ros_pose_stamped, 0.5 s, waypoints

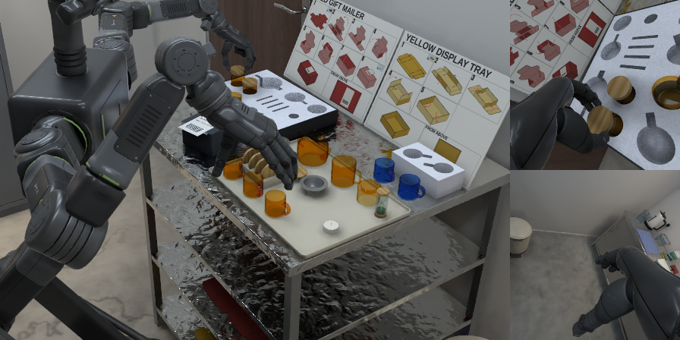R 427 -356 416, 0 -1 -100, 100 0 0, 96, tips 15 -12 123, 21 106 124, 4 106 125, -13 107 122, -28 104 102. L 239 750 99, 0 0 -100, -100 -6 0, 41, tips 15 -18 124, 24 -74 126, 6 -74 125, -10 -43 56, -22 -42 50. Base. Camera 550 -1325 1036, -10 84 -53, 99 12 0
right_pose: {position: {x: 0.4272, y: -0.3556, z: 0.4156}, orientation: {x: 0.708, y: 0.706, z: -0.001, w: 0.002}}
right_gripper: {position: 0.0960}
right_thumb: {thumb_x: 0.0149, thumb_y: -0.0120, thumb_z: 0.1231}
right_index: {index_x: 0.0211, index_y: 0.1056, index_z: 0.1242}
right_middle: {middle_x: 0.0039, middle_y: 0.1063, middle_z: 0.1253}
right_ring: {ring_x: -0.0126, ring_y: 0.1067, ring_z: 0.1216}
right_little: {little_x: -0.0282, little_y: 0.1044, little_z: 0.1022}
left_pose: {position: {x: 0.2390, y: 0.7495, z: 0.0991}, orientation: {x: -0.728, y: 0.686, z: 0.000, w: 0.000}}
left_gripper: {position: 0.0407}
left_thumb: {thumb_x: 0.0148, thumb_y: -0.0178, thumb_z: 0.1242}
left_index: {index_x: 0.0237, index_y: -0.0735, index_z: 0.1256}
left_middle: {middle_x: 0.0063, middle_y: -0.0735, middle_z: 0.1252}
left_ring: {ring_x: -0.0104, ring_y: -0.0428, ring_z: 0.0561}
left_little: {little_x: -0.0219, little_y: -0.0421, little_z: 0.0504}
base: {forward: 0.0000, left: 0.0000, turn_left: 0.000}

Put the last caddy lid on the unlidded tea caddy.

right_pose: {position: {x: 0.4271, y: -0.3555, z: 0.4157}, orientation: {x: 0.708, y: 0.706, z: -0.001, w: 0.002}}
left_pose: {position: {x: 0.2387, y: 0.7493, z: 0.0844}, orientation: {x: -0.727, y: 0.685, z: 0.032, w: -0.003}}
left_gripper: {position: 0.0259}
left_thumb: {thumb_x: 0.0152, thumb_y: -0.0316, thumb_z: 0.1216}
left_index: {index_x: 0.0227, index_y: -0.0661, index_z: 0.1244}
left_middle: {middle_x: 0.0064, middle_y: -0.0680, middle_z: 0.1237}
left_ring: {ring_x: -0.0102, ring_y: -0.0428, ring_z: 0.0560}
left_little: {little_x: -0.0214, little_y: -0.0416, little_z: 0.0512}
base: {forward: 0.0001, left: 0.0000, turn_left: 0.000}
